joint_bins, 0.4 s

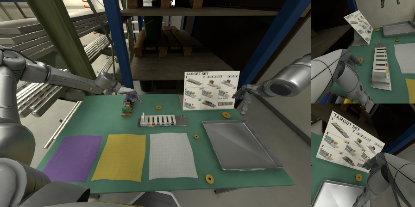R joints 68 86 -62 111 -111 66 -124, 594 -344 253, 0 0 -100, 99 -14 0, 104, tips 9 -10 133, 25 112 135, 7 113 135, -11 113 131. L joints 89 71 -123 95 -9 29 113, 597 245 137, -25 -23 -94, -67 74 0, 69, tips 9 8 133, 16 -108 136, 6 -47 80, -11 -43 71. Torso joints 733. Base. Head 10 44. Camera 137 14 635, 71 13 -70, 18 -98 0

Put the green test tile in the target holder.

128 128 128 128 128 128 128 255 128 128 128 128 128 128 128 128 128 128 128 128 138 133 115 140 123 103 148 123 130 117 128 128 135 128 128 128 128 128 128 128 128 128 128 128 128 128
